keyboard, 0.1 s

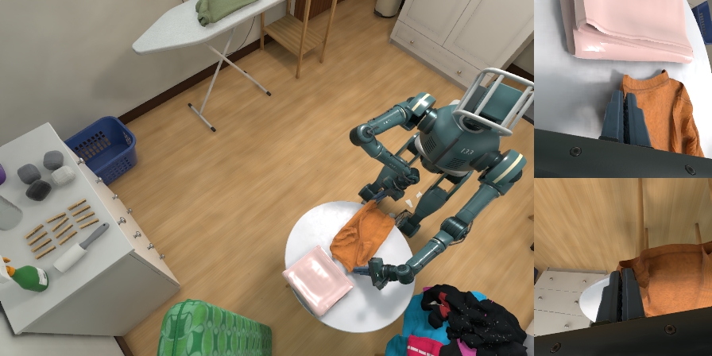R 577 1382 630, -48 87 -13, 67 27 -69, 2. L 432 1397 283, -70 68 21, -24 -50 83, 3. Base. Camera 2134, 2 88 47, 100 -2 0

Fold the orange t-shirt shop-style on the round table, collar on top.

R> d5 s4 i2 e1 x2 L> x3
